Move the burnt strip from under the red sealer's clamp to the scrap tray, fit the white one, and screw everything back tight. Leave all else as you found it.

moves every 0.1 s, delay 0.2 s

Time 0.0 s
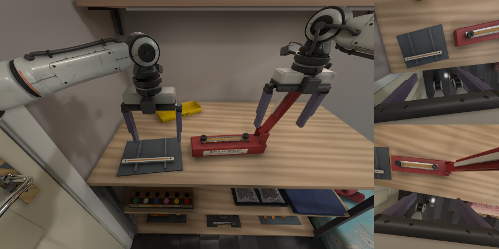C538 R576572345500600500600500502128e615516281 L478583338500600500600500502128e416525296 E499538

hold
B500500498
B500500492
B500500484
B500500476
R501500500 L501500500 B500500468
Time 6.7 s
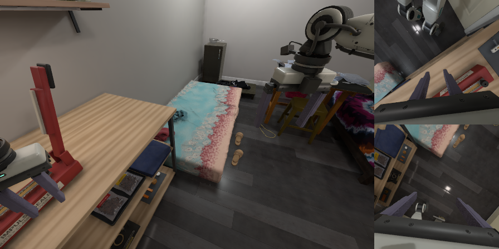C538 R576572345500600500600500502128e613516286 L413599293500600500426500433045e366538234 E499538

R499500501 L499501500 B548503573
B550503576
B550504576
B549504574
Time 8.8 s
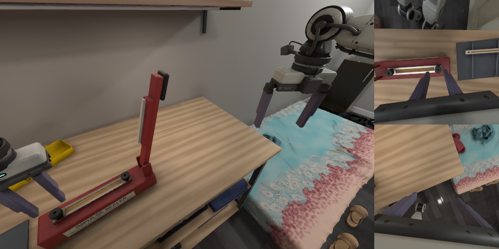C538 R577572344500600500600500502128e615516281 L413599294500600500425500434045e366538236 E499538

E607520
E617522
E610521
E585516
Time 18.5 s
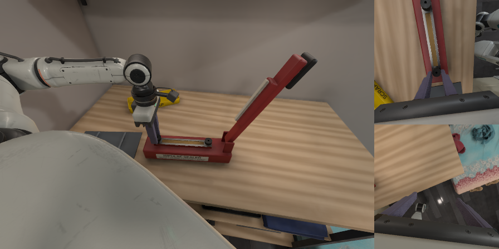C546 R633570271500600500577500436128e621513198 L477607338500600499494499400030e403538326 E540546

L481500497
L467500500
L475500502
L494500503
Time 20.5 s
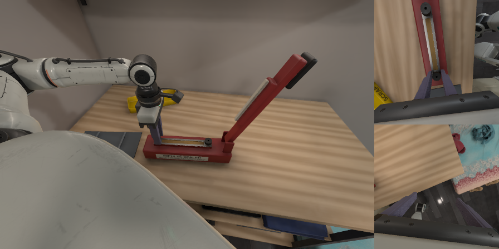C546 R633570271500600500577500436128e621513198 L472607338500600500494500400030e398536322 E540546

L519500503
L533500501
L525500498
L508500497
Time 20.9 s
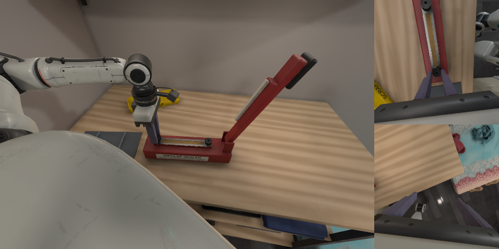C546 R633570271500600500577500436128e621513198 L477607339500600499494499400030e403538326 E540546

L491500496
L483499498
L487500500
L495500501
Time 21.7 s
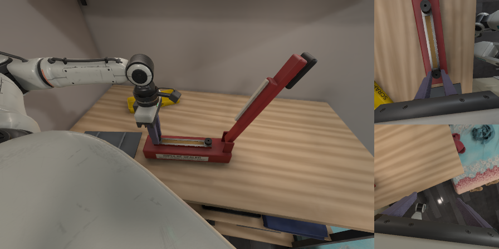C546 R633570271500600500577500436128e621513198 L474607338500600500494500400029e400537324 E540546

hold
hold
hold
hold
hold
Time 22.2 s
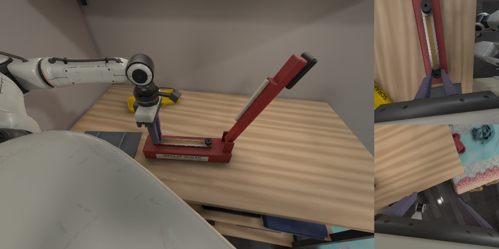C546 R633570271500600500577500436128e621513198 L474607338500600500494500400027e400537324 E540546

L500500500500488500500
L500500500500466500492
L500500500500451500500
L500500500500446500500
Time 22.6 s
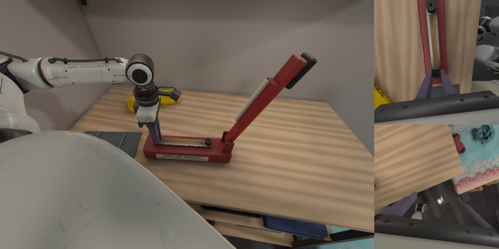C546 R633570271500600500577500436128e621513198 L474607338500600500517500401026e400537324 E540546

L500499500500458500500
L500498500500480500500
L500498500
L500499500500499500500
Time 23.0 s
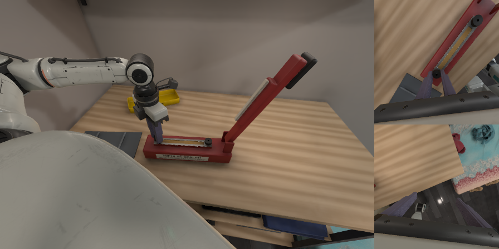C546 R633570271500600500577500436128e621513198 L474606338500600500568500427026e400537324 E540546

hold
hold
L500493506
L501488514
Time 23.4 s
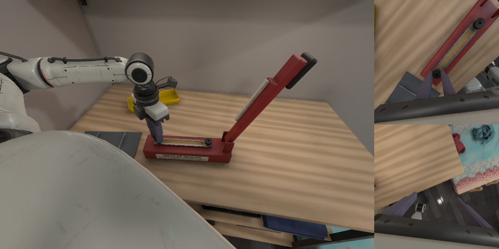C546 R633570271500600500577500436128e621513198 L474606338500600500569500428026e400537324 E540546

L502492530
L503501544
L504506550
L504511549
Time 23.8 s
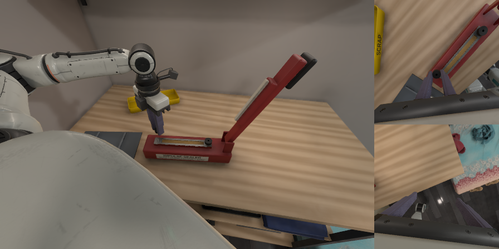C546 R633570271500600500577500436128e621513198 L475603350500600499569499428026e404539327 E540546

L503522542
L502533534
L501539520
L501539508
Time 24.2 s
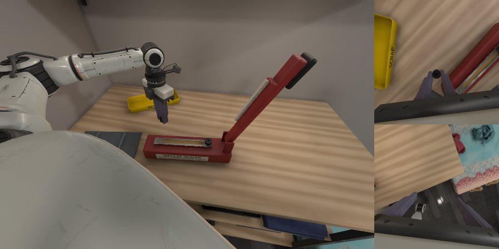C546 R633570271500600500577500436128e621513198 L476612369500600499569499428026e411543332 E540546

L500531502
L500521500501500500512
L500510500
hold
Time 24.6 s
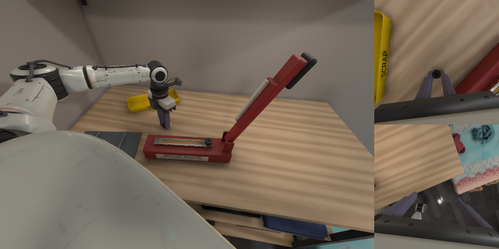C546 R633570271500600500577500436128e621513198 L476626371500600500569500428026e413546332 E540546

hold
hold
hold
L500486500
L501471500
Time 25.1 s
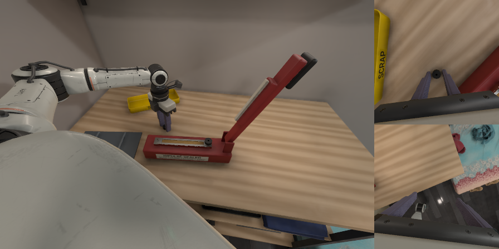C546 R633570271500600500577500436128e621513198 L476626371500600500569500428038e413547332 E540546

L502459499
L504455497499502500500
L513457490499505500500e504489504
L523465481500507500504
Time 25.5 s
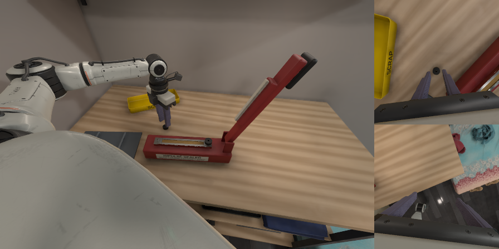C546 R633570271500600500577500436128e621513198 L477613371500600500569500427038e412543332 E540546

L532478475500509500500
L538490471499511499500
L540497469499513499500
L541499468500513499500
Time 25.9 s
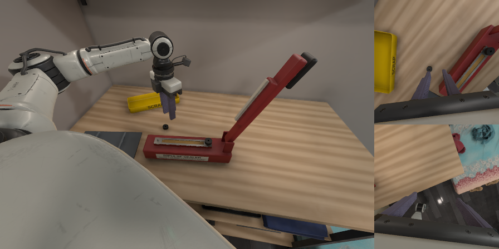C546 R633570271500600500577500436128e621513198 L488600362501600500560500420042e419542336 E540546

L541500468500512498500
L540500469500512498500
L540501469500512499500
L539503470500512499500e536504507
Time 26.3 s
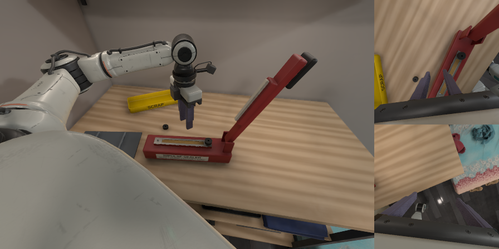C546 R633570271500600500577500436128e621513198 L506599348503600500543499410042e432545341 E540546

L531510476500509499500e529505504
L521517483500506499500e517506502
L510519492500504499500e507507500
L504514498e501506499
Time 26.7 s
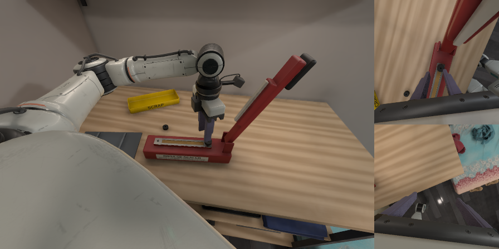C546 R633570271500600500577500436128e621514198 L521603337503600500529499404042e445547343 E540546

L500508499
hold
hold
L500500501499500500475
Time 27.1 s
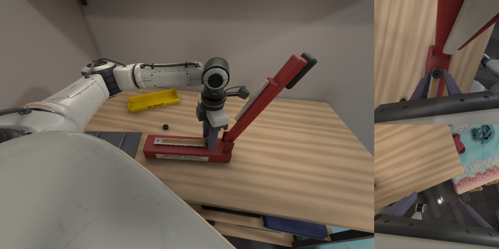C546 R633570271500600500577500436128e621513198 L522608335504600500526499404042e445549343 E540546

hold
L500500500
hold
hold
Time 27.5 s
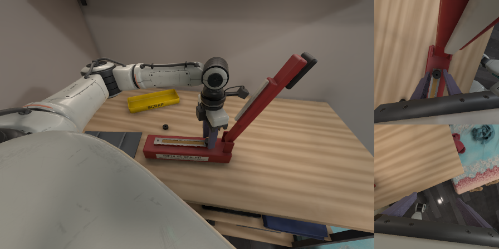C546 R633570271500600500577500436128e621513198 L522608335504600499526498404042e445549343 E540546

hold
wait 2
L500500500500477500500
L500500500499454500500
L500500500498446500500
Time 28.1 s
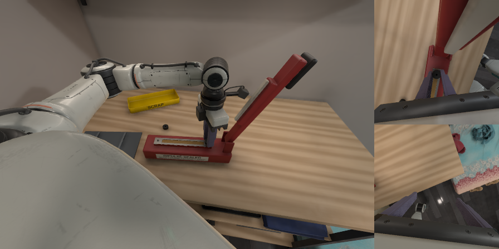C546 R633570271500600500577500436128e621513198 L522608335504600499530498405026e445549343 E540546

L500500500497445500500
L500500500496445500500
L500500500496449499500e497500500
L500500500498468499500
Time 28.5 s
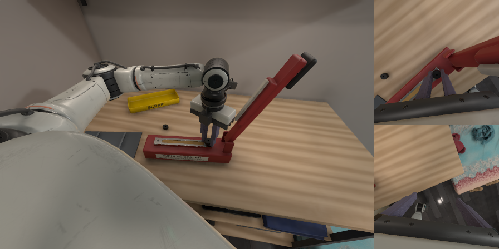C546 R633570271500600500577500436128e621513198 L522608336503600501590498456026e446551343 E540546

L500500500499488499500
hold
hold
L500500500499500499510
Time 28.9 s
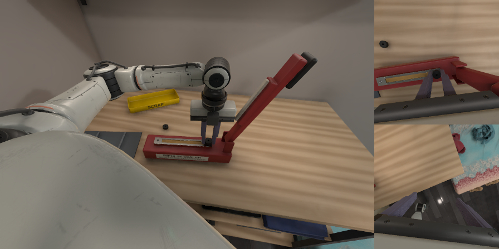C546 R633570271500600500577500436128e621513198 L522607336503600500600497494026e446551343 E540546

L500500500499500499503
hold
L501500499
L502500497
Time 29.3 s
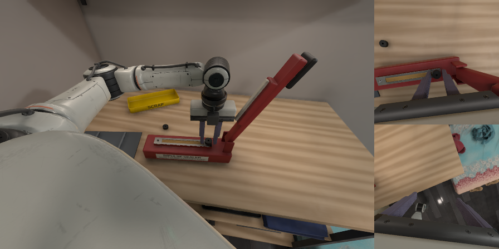C546 R633570271500600500577500436128e621513198 L522607336503600500600497494036e446551343 E540546

L502500491
L501500486
L499500489
L496500498500501499500
